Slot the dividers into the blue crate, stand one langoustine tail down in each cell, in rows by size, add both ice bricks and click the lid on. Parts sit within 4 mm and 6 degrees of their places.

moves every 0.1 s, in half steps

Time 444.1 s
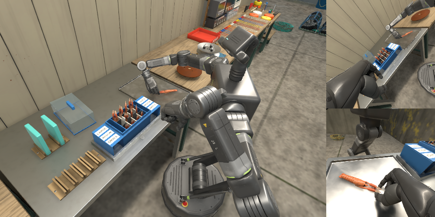C543 R508723530543589512527500404005t516532625i516561626m507544574r490540566l478539560e550665557 L521631367500600500557500418009t515470624i516435626m506457574r490460566l479460559e572631301

Rt500503499i501496499
Rt500507497i501493497m500500497r500500497l501500497
Rt500505498i500496498
R501496502t500504499i500497499m500500497r500500497
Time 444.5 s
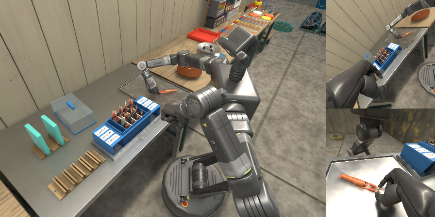C543 R508723530543589512527500404004t516533624i516560625m507544572r490540564l479539557e550665557 L521631367500600500557500418009t515470624i516435626m506457574r490460566l479460559e572631301

R505486502497500508500m500500497r500500497l500500498
R510472502496500518500m500500497r500501498
R516460505492500529500r500501498l500501498
R522450507490500534500
